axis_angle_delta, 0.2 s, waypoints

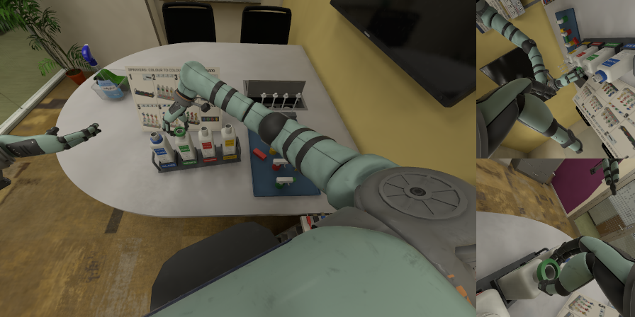R 558 -5 204, 5 -1 -100, -9 100 -1, 35, tips 13 14 105, 20 62 105, 5 62 105. L 516 225 341, 87 -35 -34, 37 93 0, 81, tips 13 10 103, 18 -89 104, 3 -90 105. Base. Head -24 53. Camera 104 -29 650, 49 -24 -84, -40 -92 4

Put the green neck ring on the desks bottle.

right position: 0.0 0.0 -1.6; rotation: -0.97 -0.21 -0.13 0.1; gripper: 2.1; thumb: 0.1 1.1 -0.2; index: -0.1 -0.4 -0.1; middle: 0.0 -0.6 -0.1
left position: 0.0 0.0 0.0; rotation: -0.05 -1.00 0.03 0.1; thumb: 0.0 0.0 0.0
base: 0.0 0.0 0.0
